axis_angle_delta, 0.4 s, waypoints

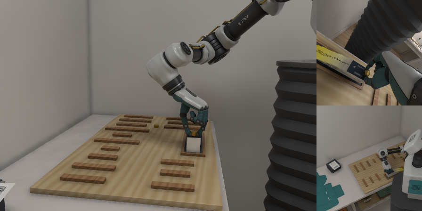R 217 -342 89, -1 1 -100, -61 79 2, 11, tips 11 28 124, 20 65 126, 6 45 70, -10 42 62, -21 41 56. Base. Camera 907 210 341, -68 -71 -20, -72 69 2

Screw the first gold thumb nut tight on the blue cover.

position: 0.0 0.0 0.0; gripper: 0.0; thumb: -0.1 1.7 -0.2; index: 0.3 -1.7 -0.4; middle: 0.0 0.0 0.0; ring: 0.0 0.0 -0.1; little: 0.0 0.0 0.0
base: 0.0 0.0 0.0
